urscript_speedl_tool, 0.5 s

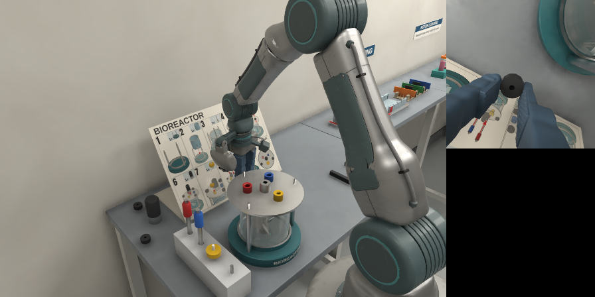R 30 605 864, 0 100 0, -61 0 -80, 26. Base. Camera 698, -2 49 87, 100 4 0

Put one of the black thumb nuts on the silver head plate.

speedl(in_tool([0.024, -0.008, -0.053, 0.00, 0.00, -0.34]), a=5)
rq_move(254)
set_base([0.000, 0.000, 0.000])
